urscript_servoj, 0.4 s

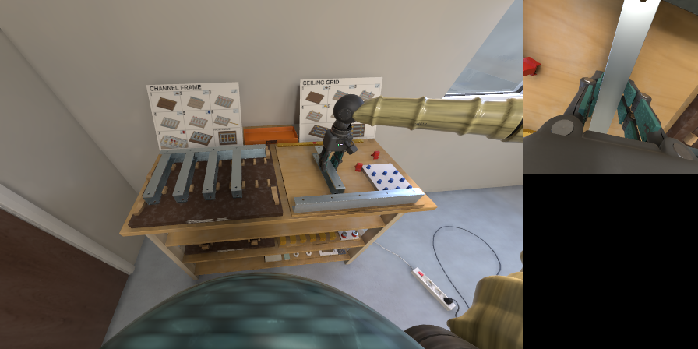R joints 120 56 60 117 102 79 49, 656 -271 73, 0 0 -100, -10 100 0, 34. Torso joints 553. Base. Head 0 46. Camera 132 -1 552, 70 0 -72, 0 -100 0
servoj([2.0910, 0.9780, 1.0421, 2.0343, 1.7857, 1.3731, 0.8595])
rq_move(177)
set_torso([0.553])
set_base([0.000, 0.000, 0.0000])
set_head([0.0004, 0.7995])

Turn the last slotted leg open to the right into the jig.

servoj([2.1003, 0.9348, 1.0854, 2.0429, 1.8240, 1.3938, 0.5407])
rq_move(255)
set_base([0.000, 0.000, -0.0003])
